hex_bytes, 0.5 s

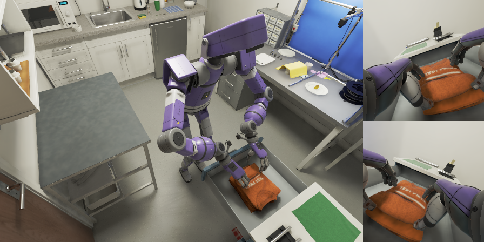R 323 944 430, 38 92 -5, 54 -27 -80, 68, tips 15 5 125, 21 88 126, 4 88 125, -13 89 121. L 419 944 500, -6 92 -38, -60 27 75, 68, tips 15 -6 124, 21 -88 126, 4 -88 126, -13 -89 121. Base. Camera 973, 0 75 66, 100 0 0

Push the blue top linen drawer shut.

8187BB7D88457FE7F74BB8008008008008008008008008008008008008048487D77C57F57F34B5800800800800800800800800800800800800800800800
